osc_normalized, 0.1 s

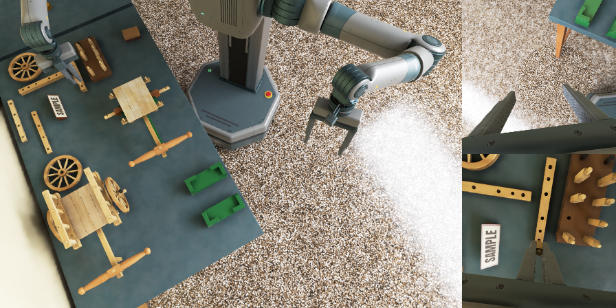R 521 -449 72, 0 0 -100, -81 58 0, 12. L 430 519 219, 28 11 -95, 1 -99 -11, 100. Base. Camera 853 395 1136, -28 -14 -95, -43 90 0

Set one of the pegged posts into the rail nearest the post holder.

[-0.003, 0.006, -0.031, 0.000, 0.000, 0.000, 1.00, 0.000, 0.000, 0.000, 0.000, 0.000, 0.000, -0.56, 0.000, 0.000, 0.000]
